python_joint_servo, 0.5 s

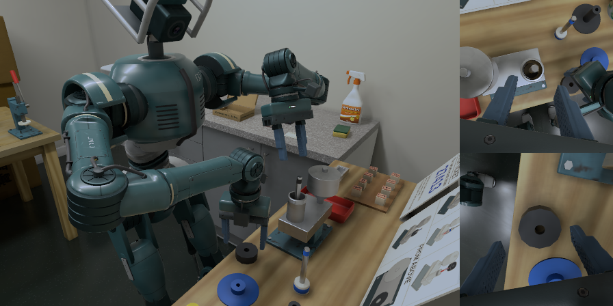R joints 82 31 -95 111 -100 83 -34, 395 -80 53, 0 2 -100, 91 40 1, 78. L joints 86 28 -64 115 -104 100 56, 438 45 252, 36 -18 -91, -44 -90 0, 44. Torso joints 440. Base. Camera 738 -570 573, -56 71 -43, 78 62 1
right.servo_j([1.433, 0.549, -1.655, 1.929, -1.737, 1.449, -0.594])
right.gripper.move(0.078)
left.servo_j([1.500, 0.483, -1.125, 2.008, -1.818, 1.749, 0.972])
left.gripper.move(0.044)
torso.move(0.440)
base.move(0.000, 0.000, 0.000)

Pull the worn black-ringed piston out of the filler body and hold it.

right.servo_j([1.427, 0.846, -1.572, 2.216, -1.775, 1.402, -0.128])
left.servo_j([1.414, 0.471, -1.212, 1.949, -1.938, 1.660, 0.921])
left.gripper.move(0.029)
